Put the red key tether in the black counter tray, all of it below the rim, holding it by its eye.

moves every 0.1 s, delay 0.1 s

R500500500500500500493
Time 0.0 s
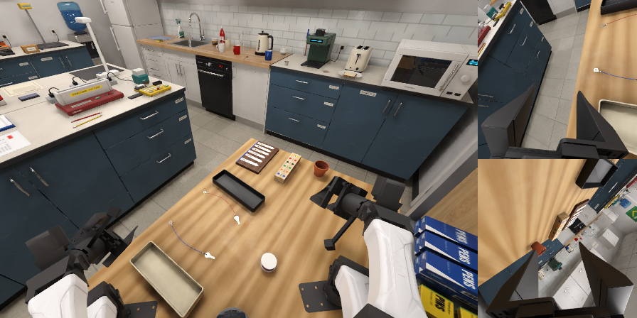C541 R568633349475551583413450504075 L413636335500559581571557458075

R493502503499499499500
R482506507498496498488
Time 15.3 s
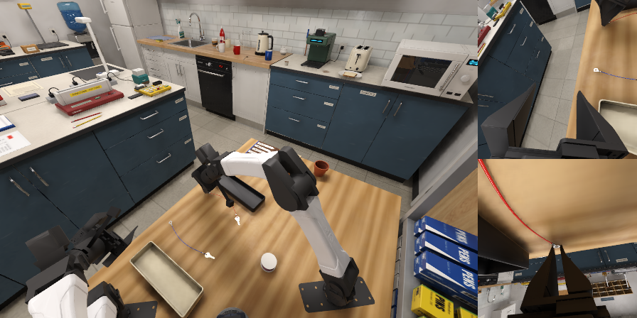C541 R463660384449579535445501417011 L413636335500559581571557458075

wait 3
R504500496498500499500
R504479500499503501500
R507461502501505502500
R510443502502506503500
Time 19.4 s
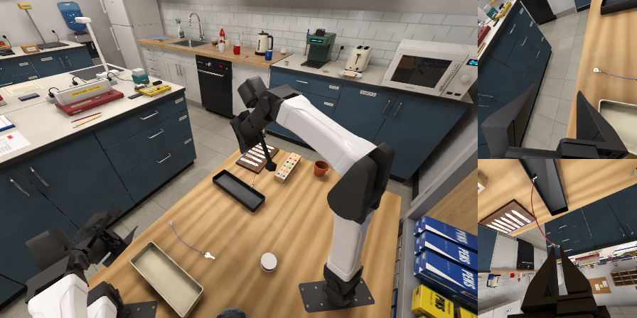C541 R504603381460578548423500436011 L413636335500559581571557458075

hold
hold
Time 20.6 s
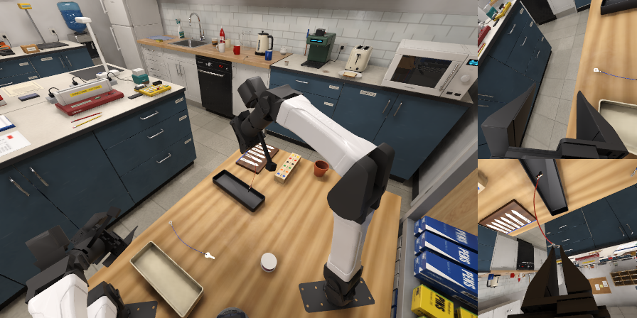C541 R504603381460578548423500436011 L413636335500559581571557458075

hold
hold
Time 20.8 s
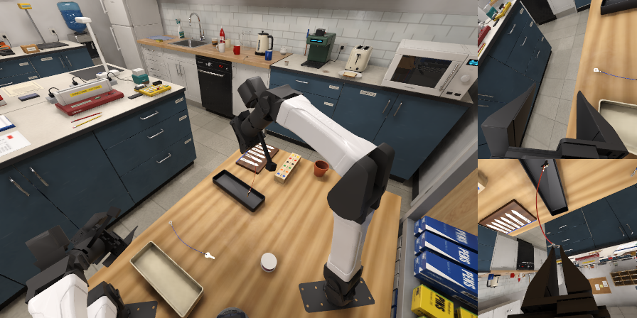C541 R504603381460578548423500436011 L413636335500559581571557458075

hold
hold
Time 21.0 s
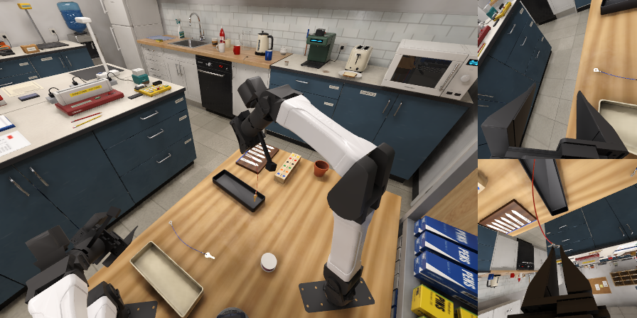C541 R504603381460578548423500436011 L413636335500559581571557458075

hold
hold
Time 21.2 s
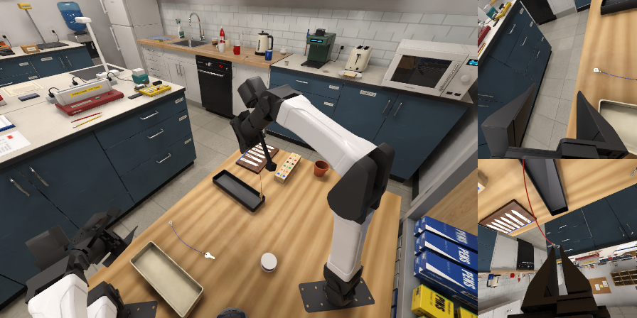C541 R504603381460578548423500436011 L413636335500559581571557458075

hold
hold
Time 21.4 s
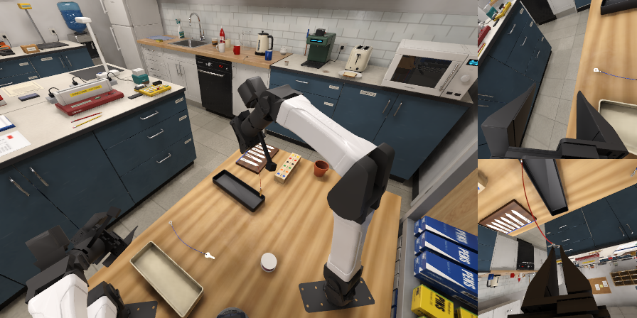C541 R504603381460578548423500436011 L413636335500559581571557458075

hold
hold
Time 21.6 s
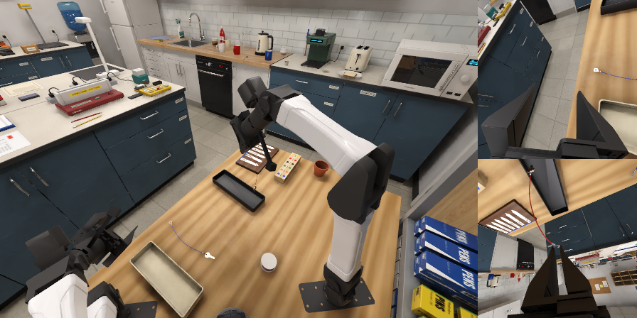C541 R504603381460578548423500436011 L413636335500559581571557458075

hold
hold
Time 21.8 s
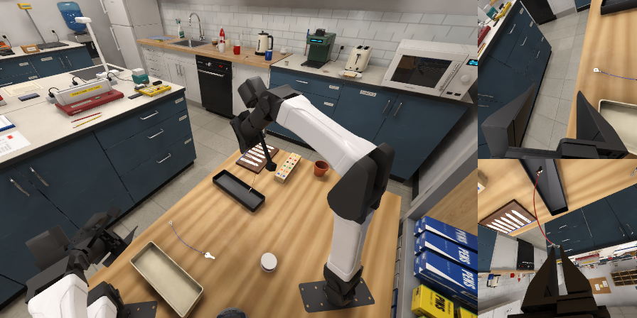C541 R504603381460578548423500436011 L413636335500559581571557458075

hold
hold
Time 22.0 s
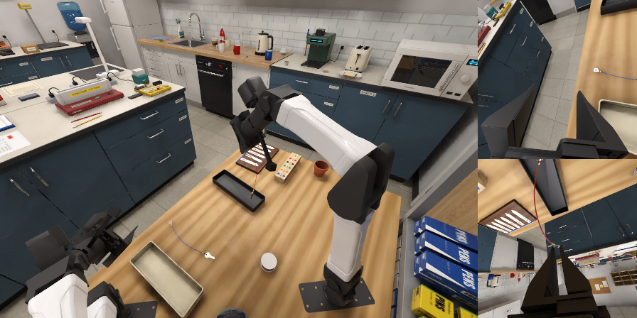C541 R504603381460578548423500436011 L413636335500559581571557458075

hold
hold
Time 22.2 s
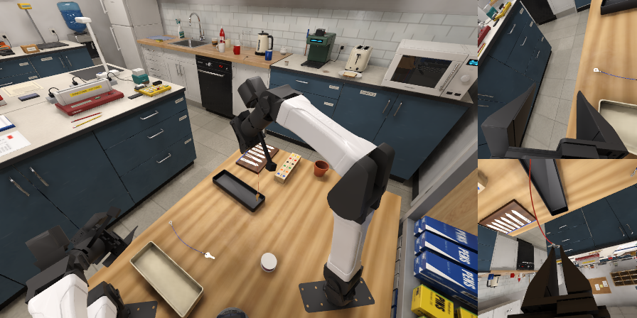C541 R504603381460578548423500436011 L413636335500559581571557458075

hold
hold
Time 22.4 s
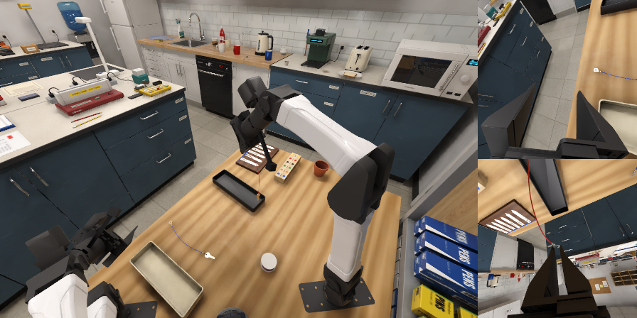C541 R504603381460578548423500436011 L413636335500559581571557458075

hold
hold
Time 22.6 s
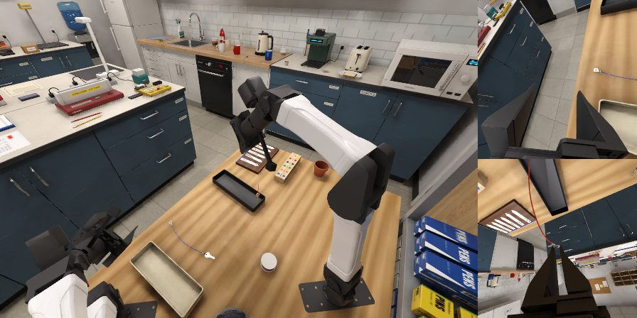C541 R504603381460578548423500436011 L413636335500559581571557458075

hold
hold
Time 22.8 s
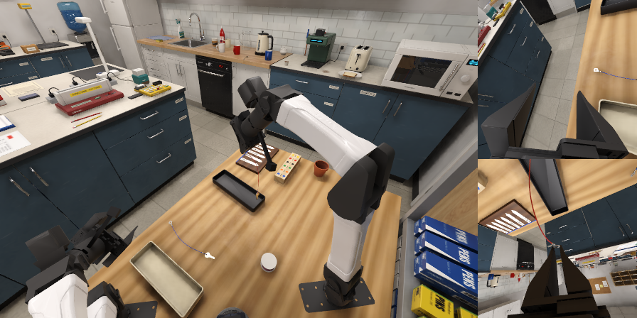C541 R504603381460578548423500436011 L413636335500559581571557458075

hold
hold
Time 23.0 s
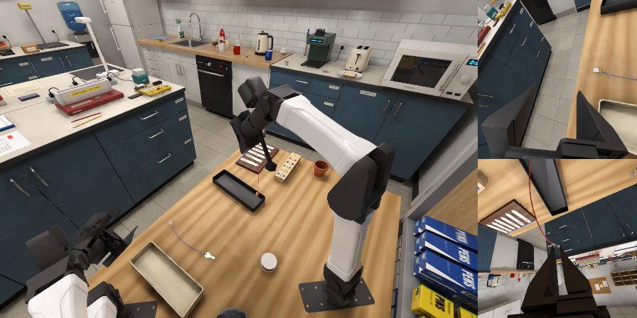C541 R504603381460578548423500436011 L413636335500559581571557458075

hold
hold
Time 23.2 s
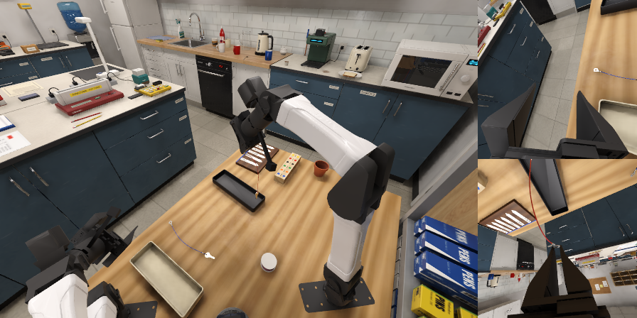C541 R504603381460578548423500436011 L413636335500559581571557458075

hold
hold
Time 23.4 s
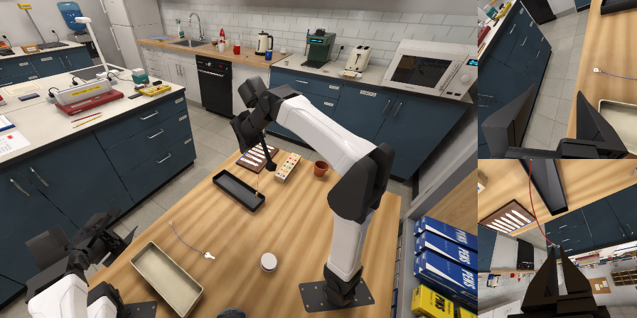C541 R504603381460578548423500436011 L413636335500559581571557458075

hold
hold
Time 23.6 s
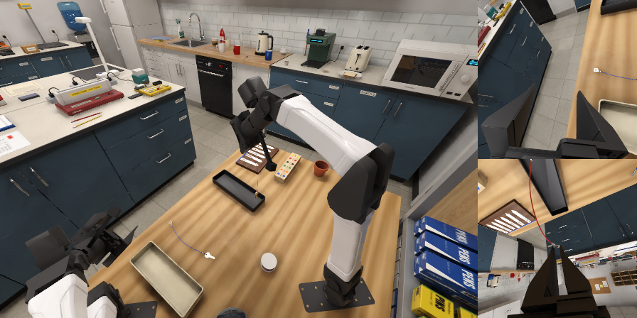C541 R504603381460578548423500436011 L413636335500559581571557458075

hold
R498505498502500502500
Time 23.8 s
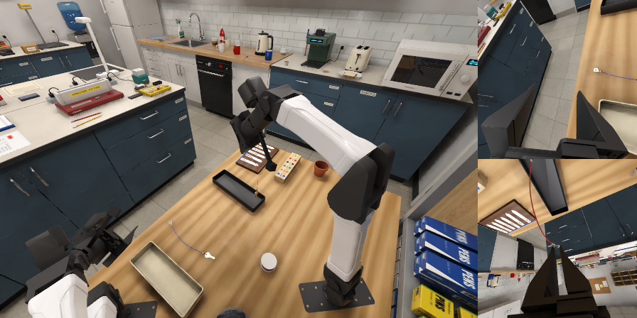C541 R504603381460578548423500436011 L413636335500559581571557458075

R492518501503502502500
R485536504502502501500
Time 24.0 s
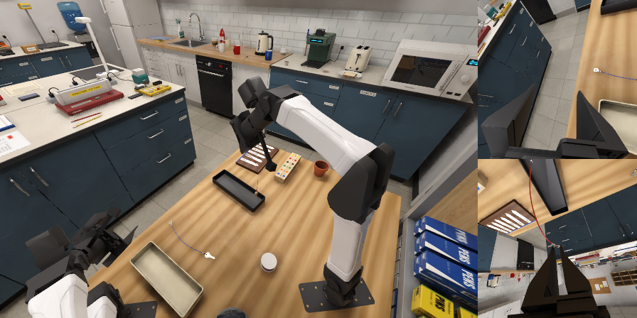C541 R504605380461579547423500436011 L413636335500559581571557458075

R477546511501503501500
R464540524
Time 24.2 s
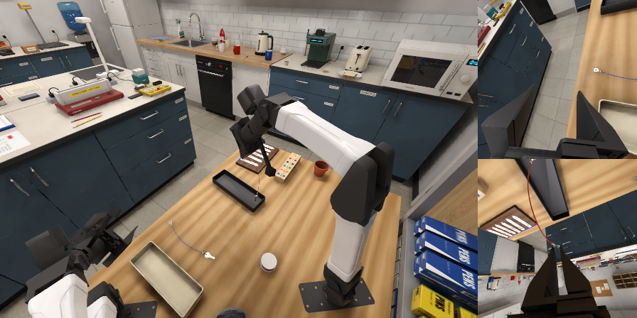C541 R503612380462580546423500436011 L413636335500559581571557458075

R455532537504503503500
R451534545502504502500
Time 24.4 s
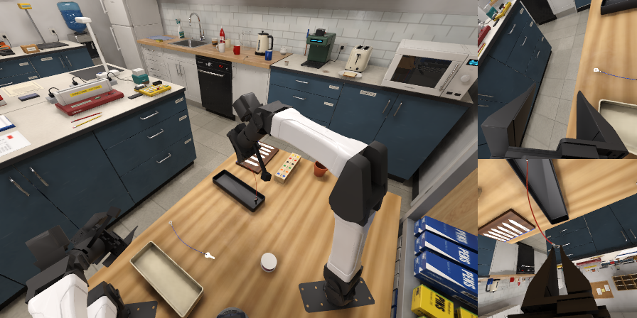C541 R498616382462580547423500436011 L413636335500559581571557458075

R452536546501505500500
R454535546502505501500
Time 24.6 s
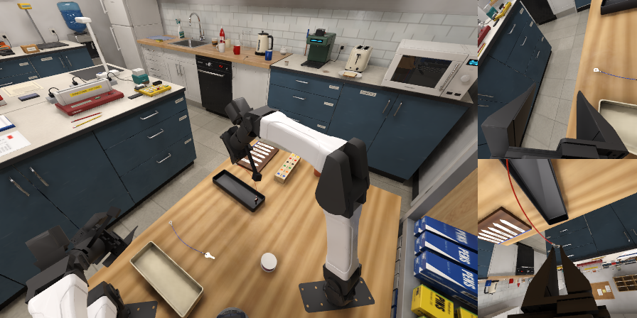C541 R492623389463580546422500437011 L413636335500559581571557458075

R456536544503505502500
R462540539502505502500
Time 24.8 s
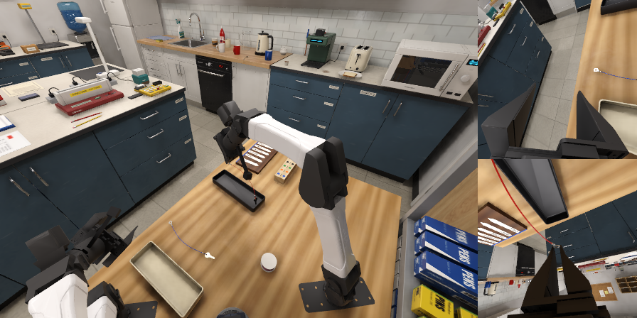C541 R486627394463580547421500438011 L413636335500559581571557458075

R468546534501505501500
R473550528
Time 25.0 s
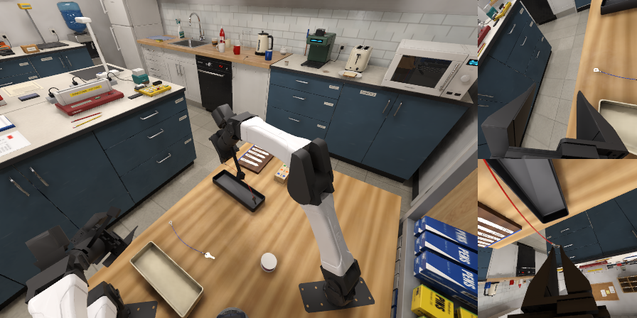C541 R481635400464580548420500440011 L413636335500559581571557458075

R477552522500504500500
R479547518500504500500
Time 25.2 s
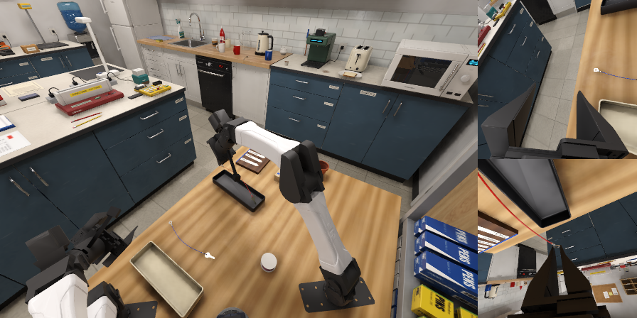C541 R479640402465581547420500441011 L413636335500559581571557458075

R481538515
R483525512
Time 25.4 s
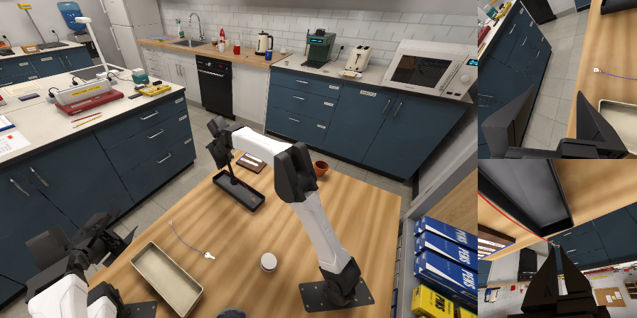C541 R477649404467582546419500442011 L413636335500559581571557458075

R487513510
hold
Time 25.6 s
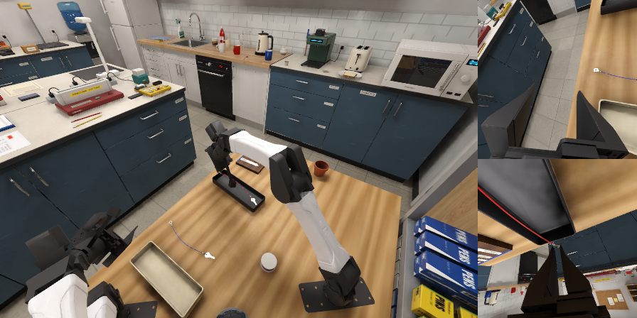C541 R476650404467582546419500442011 L413636335500559581571557458075

hold
hold
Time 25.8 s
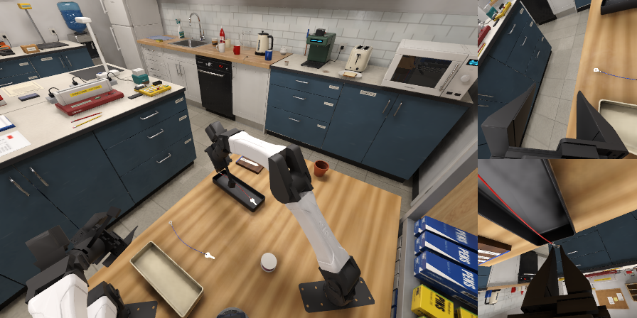C541 R476650405466581547419500442011 L413636335500559581571557458075

hold
hold
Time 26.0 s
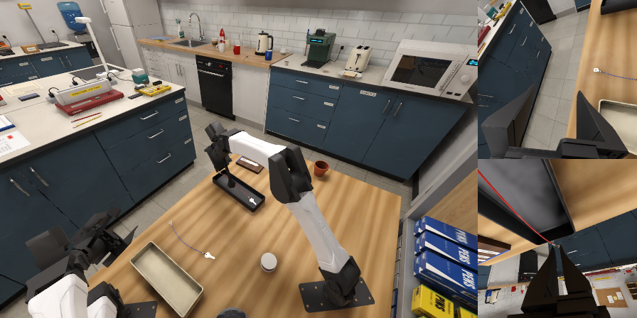C541 R476650405466581548419500442011 L413636335500559581571557458075

R498502499503501501500
R503502493504500500500
R507504488
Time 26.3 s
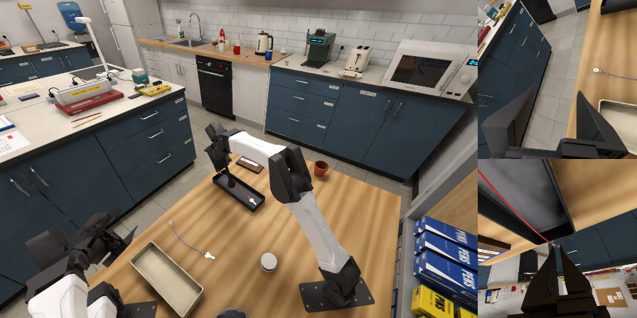C541 R476651405466581548418500442011 L413636335500559581571557458075

R511504484503499499500
R505501490504499500500
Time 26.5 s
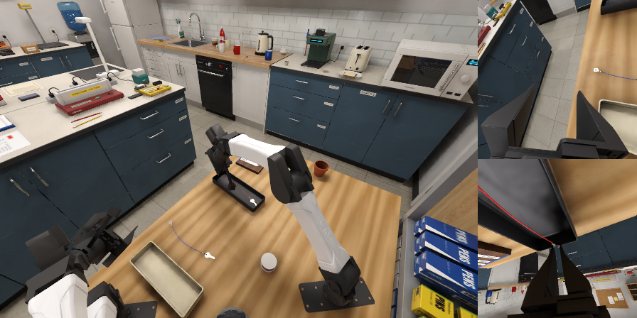C541 R478656402469583546418501442011 L413636335500559581571557458075

R500505498505499501500
R497511503504499501500
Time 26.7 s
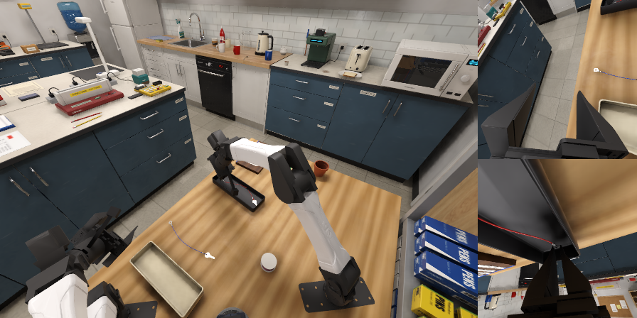C541 R480658399470584545419502442011 L413636335500559581571557458075

R497516503503499500500
R498517501502499499500
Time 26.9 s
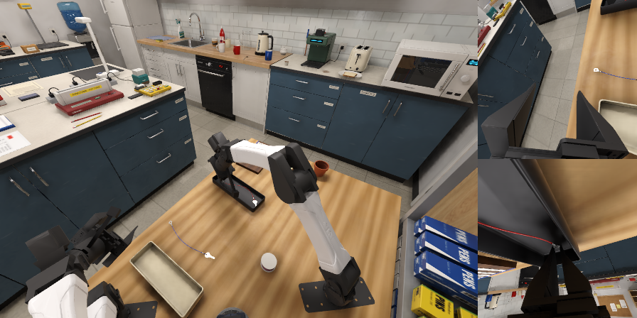C541 R480659400469583546419502442011 L413636335500559581571557458075

R500519499
R502519497
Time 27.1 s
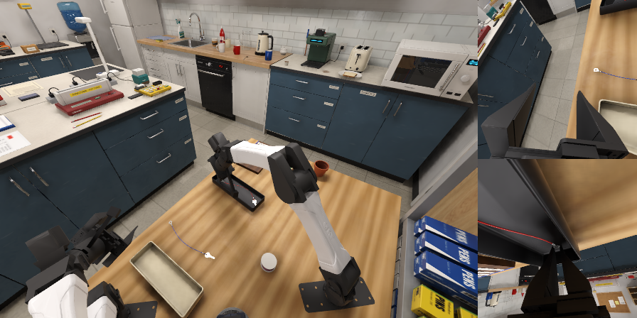C541 R479660401468582548419502442011 L413636335500559581571557458075

hold
hold
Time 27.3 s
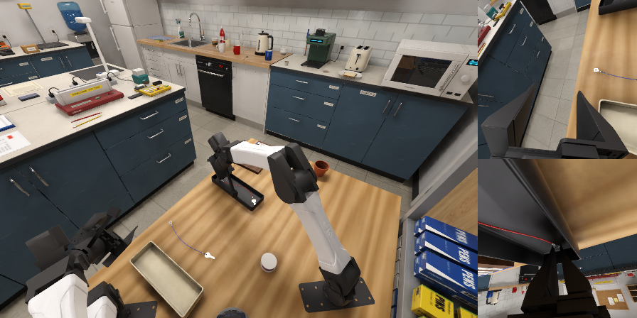C541 R478660401467581549418502442011 L413636335500559581571557458075

hold
R505519493497499496509
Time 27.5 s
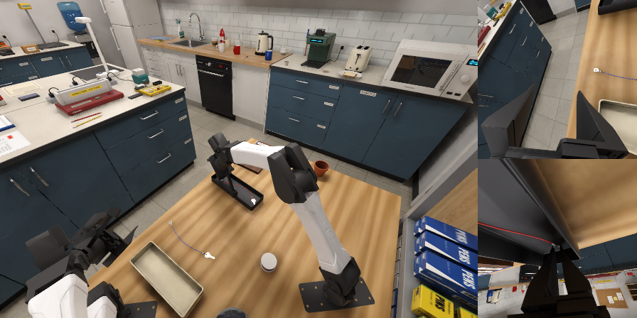C541 R478660402467581549418502442011 L413636335500559581571557458075

hold
hold
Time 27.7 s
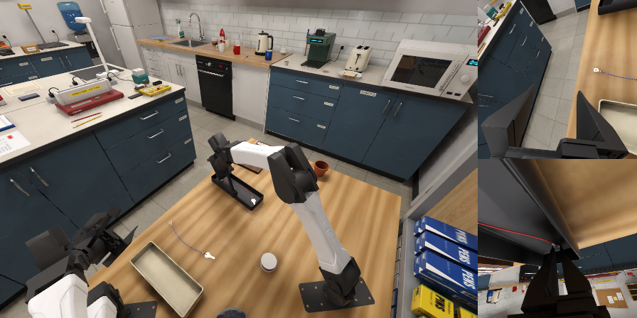C541 R478660402467581549418502442020 L413636335500559581571557458075

hold
R505515493498499496500
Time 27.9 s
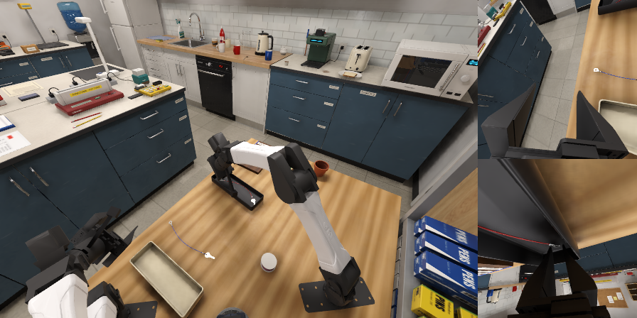C541 R478660402467581549418502442020 L413636335500559581571557458075

R502494495499499497500
R500470497501499499500
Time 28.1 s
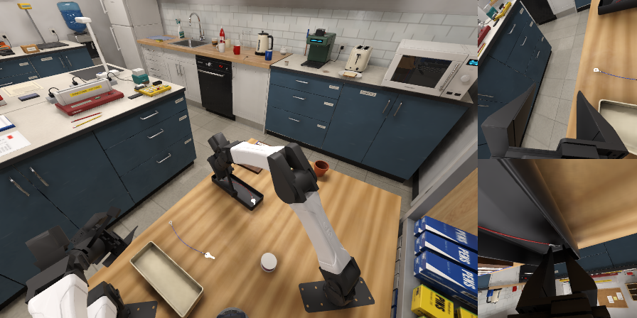C541 R478660402467581549418502442020 L413636335500559581571557458075

R500447495502499501500
R501427490504499503505
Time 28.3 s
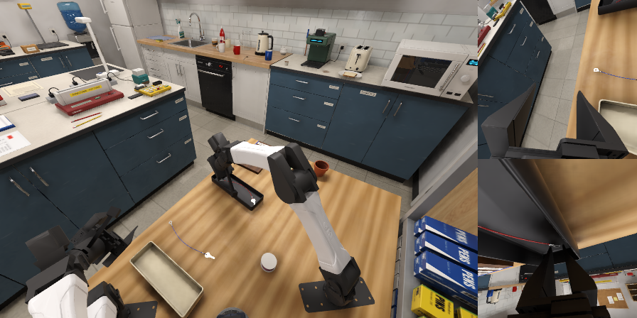C541 R479658401468582548418502442020 L413636335500559581571557458075

R508423478505499506500
R518427462504500508510
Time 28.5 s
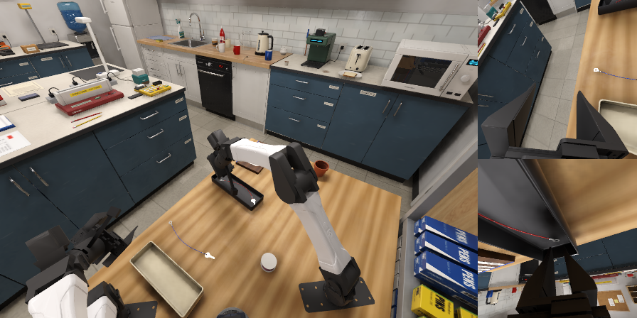C541 R479652400467581548419502442025 L413636335500559581571557458075

R529439449
R537459440501500505504
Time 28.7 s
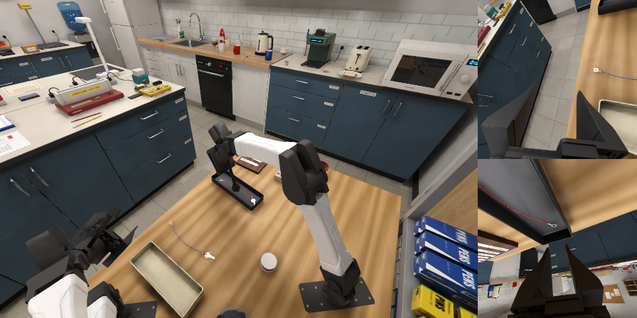C541 R485639392464578551419500442034 L413636335500559581571557458075

R536474443499500503500
R533482449
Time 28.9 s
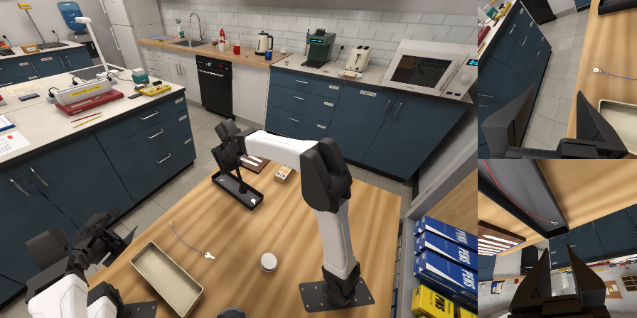C541 R491636384464579550419500442034 L413636335500559581571557458075

R527485459498500502500
R521485468498500502500
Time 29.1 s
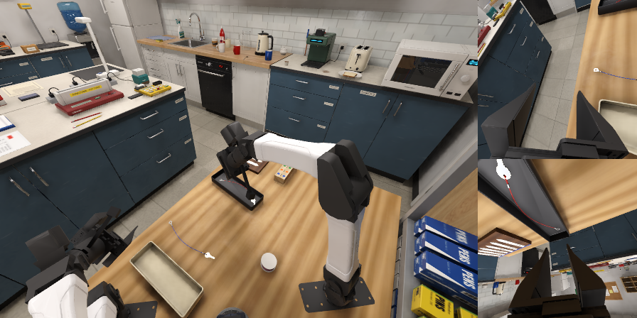C541 R495635378464579549419500442034 L413636335500559581571557458075

R513487478
R508492484
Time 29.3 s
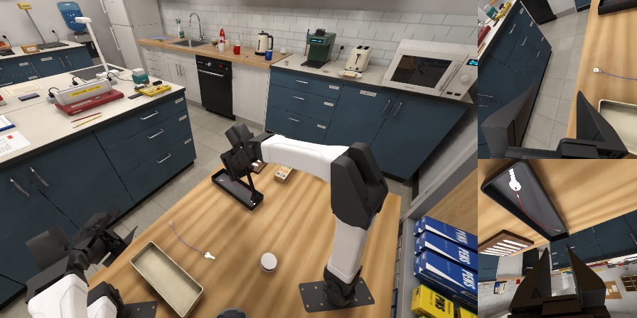C541 R497632376463578550419499442034 L413636335500559581571557458075

R505498488
hold
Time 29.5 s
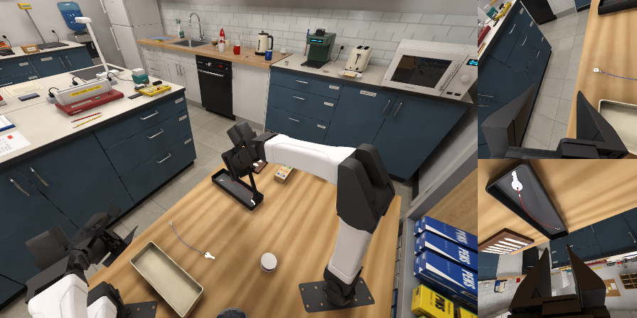C541 R497632376463578550419499442034 L413636335500559581571557458075

hold
hold
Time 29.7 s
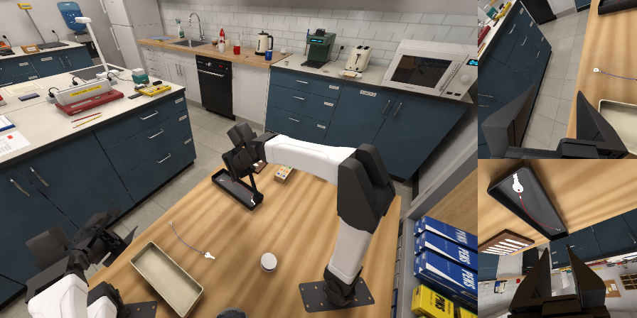C541 R497632376464579550419499442034 L413636335500559581571557458075

hold
hold
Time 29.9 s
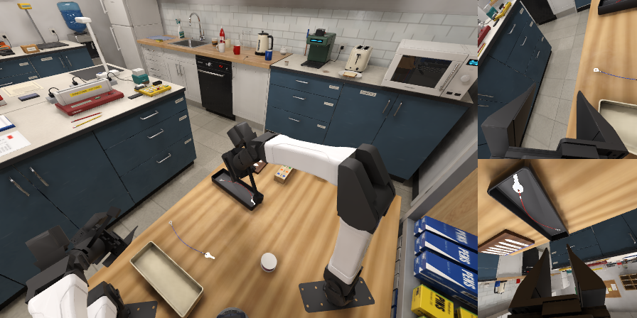C541 R497632376464579550419499442034 L413636335500559581571557458075

hold
hold
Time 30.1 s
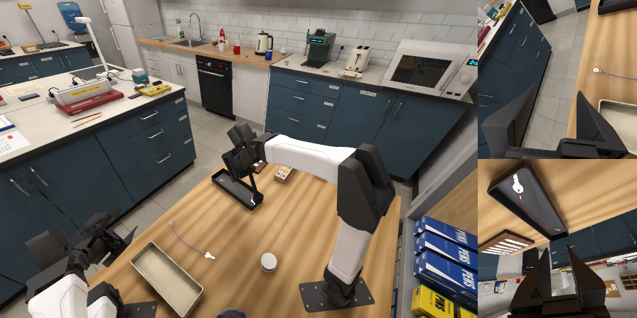C541 R497632376464579550419499442034 L413636335500559581571557458075

hold
hold
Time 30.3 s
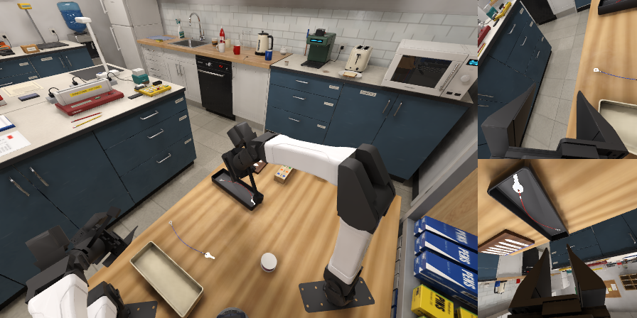C541 R497632376464579550419499442034 L413636335500559581571557458075

done
